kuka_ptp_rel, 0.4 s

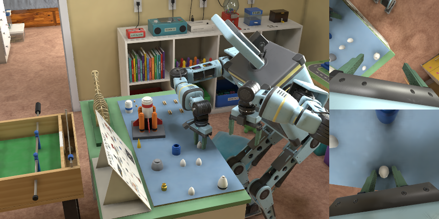R joints 118 14 -93 103 83 -87 -105, 445 -1 24, -1 -1 -100, 24 -97 0, 43. L joints 148 64 -88 120 -70 104 -98, 421 301 240, 0 0 -100, -40 92 0, 110. Torso joints 280. Base. Camera 1272 1357 1096, -37 -79 -48, -91 42 0

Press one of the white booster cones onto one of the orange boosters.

R: PTP_REL {A1 -0.02, A2 -0.04, A3 -0.03, A4 -0.06, A5 -0.01, A6 -0.01, A7 -0.02}
R: GRIP(5.9)
